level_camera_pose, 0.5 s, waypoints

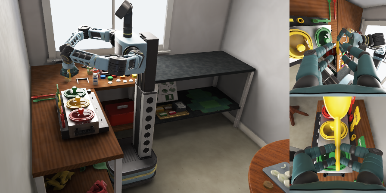R -467 775 1570, 26 71 -66, -93 0 -36, 7, tips 19 -11 108, 19 12 108, -19 12 108, -19 -12 108. L -451 663 1478, -25 71 66, -26 -71 66, 20, tips 19 18 131, 19 -18 131, -19 -19 131, -19 18 131. Base. Camera 1013, 3 49 87, 100 -6 0
R383694642526571434407500464007t500500500i500500500m500500500r500500500 L387666619475571566474429566020t500500500i500500500m500500500r500500500 B500500500

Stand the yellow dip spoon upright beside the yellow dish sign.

R383694643526571434407500464000t500502499i500496498m500497498r500503498 L384674627475570567475429566020
